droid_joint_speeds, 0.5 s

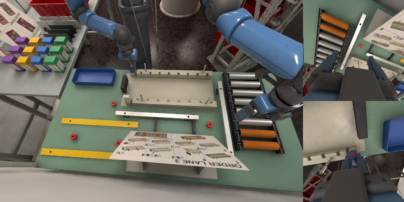R joints -43 -20 119 0 -98 55, 249 -61 86, 0 0 -100, -21 -98 0, 23. L joints 14 50 51 0 -101 -14, 681 369 251, 0 0 -100, 0 -100 0, 94. Torso joints 830. Base. Camera 801 23 730, -44 0 -90, 13 99 -6

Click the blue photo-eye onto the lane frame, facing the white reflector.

[-0.01, 0.00, -0.01, 0.00, 0.01, 0.01, 0.86, 0.00, 0.00, 0.00, 0.00, 0.00, 0.00, 0.00, -0.001, 0.000, 0.000, 0.000]
